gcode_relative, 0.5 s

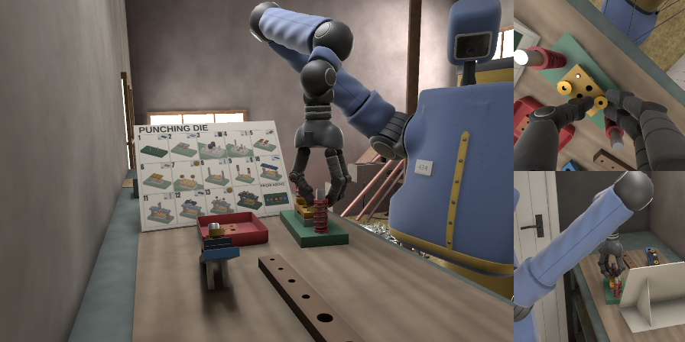R 555 -3 93, 0 1 -100, -44 90 1, 17, tips 0 -21 176, 15 19 177, -15 18 177. Camera 1019 637 281, -43 -89 -15, -90 44 -3

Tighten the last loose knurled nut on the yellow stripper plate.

G91 G1 X1.6 Y1.8 Z0.2 A0.0 B0.0 C50.3 S20.9
M100 (thumb) 0.0 -2.4 0.9
M100 (middle) 0.0 0.9 1.0
